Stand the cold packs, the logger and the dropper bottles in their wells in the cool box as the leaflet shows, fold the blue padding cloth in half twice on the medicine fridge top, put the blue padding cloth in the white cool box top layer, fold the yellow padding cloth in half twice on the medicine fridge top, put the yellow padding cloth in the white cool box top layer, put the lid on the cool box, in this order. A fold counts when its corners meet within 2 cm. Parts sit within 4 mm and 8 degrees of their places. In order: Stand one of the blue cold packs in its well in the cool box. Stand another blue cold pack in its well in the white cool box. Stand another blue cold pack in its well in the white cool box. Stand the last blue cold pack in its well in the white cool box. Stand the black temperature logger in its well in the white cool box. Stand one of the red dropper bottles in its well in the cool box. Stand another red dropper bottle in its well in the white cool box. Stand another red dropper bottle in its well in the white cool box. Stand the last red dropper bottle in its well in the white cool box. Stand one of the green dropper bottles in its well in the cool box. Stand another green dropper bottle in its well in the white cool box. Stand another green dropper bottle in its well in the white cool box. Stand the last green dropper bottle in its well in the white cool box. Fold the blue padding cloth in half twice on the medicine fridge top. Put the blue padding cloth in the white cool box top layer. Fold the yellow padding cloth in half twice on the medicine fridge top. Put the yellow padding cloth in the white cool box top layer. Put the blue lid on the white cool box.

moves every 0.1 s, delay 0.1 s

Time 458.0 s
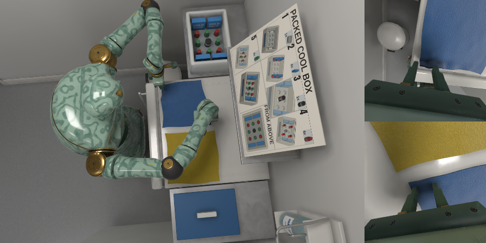C578 R524819317500600500400500495035e487752255 L472809361508599490508489401034e459767437

R499489500 L499482499500499500500
R498489499 L501489500501496501500
R497492499 L503495501501492501500
R497494500 L505499501501488502500
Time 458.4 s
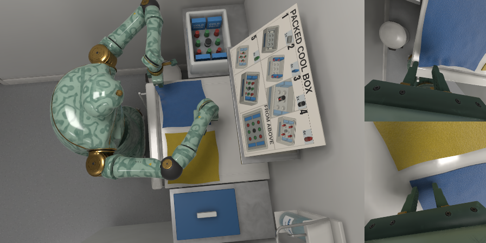C578 R524816317500600500400500495035e486751255 L471803361508599490511490401034e460763436

R497493500 L506499501501485502500
R495491500 L506498500501483502500
R494490499 L506498501501482501500
R493490499 L506498501501483502500
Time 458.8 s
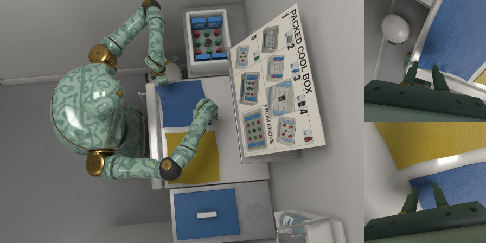C578 R522812317500600500400500495035e486749254 L474802362507600494534492406034e461763435

R493490500 L506498501501483502500
R492491500 L506498501501483502500
R490493500 L506498501501483502500
R489494500 L506498501502483502500
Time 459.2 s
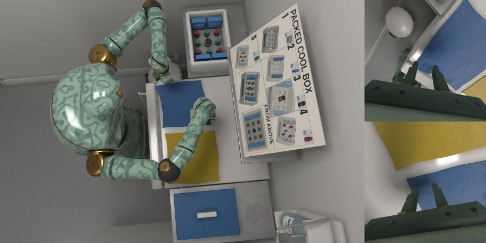C578 R519809316501600500400501495035e485746253 L477801362505600496557494418034e462762433

R489494500500499500500 L506498500502483502500
R489496500 L506498500501483502500
R488498500500499500500 L506499500501483501500
R488499500500498500500 L507500500501483501500
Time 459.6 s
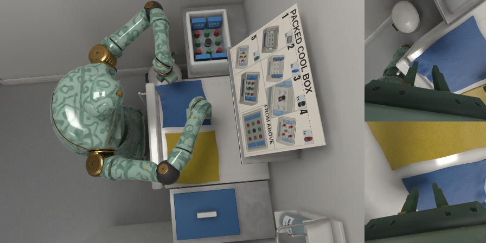C578 R515807316501600500400501494035e484744251 L480801363502600499576498435034e464762432

R488499500 L508501500501483502500
R487500500500499501500 L509502500501483501500
R487500500500499501500 L509503499501483500500
R488500500500499500500 L509504498500483500500
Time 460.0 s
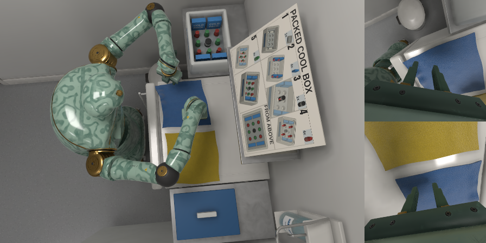C578 R510807316500600500400500492035e483744249 L483802363500600500590500456034e465763430

R488500500500499500500 L510505498500483500500
R489500501500499500500 L511506498500483500500
R490500501500499500500 L512506498500483499500
R490500500500499500500 L512507498500483499500
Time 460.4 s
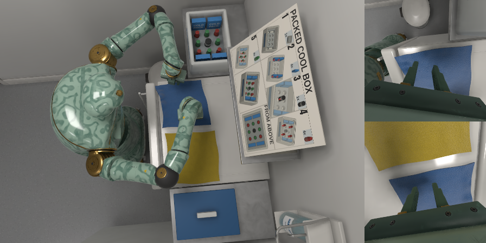C578 R506807316500600500400501491035e483743248 L487804362499600500597501477034e467765428

R491500500 L511506498500483500500
R493500500500499500500 L510506498500485500500
R495499500 L509505499500487499500
R496499500 L506503499500490499500
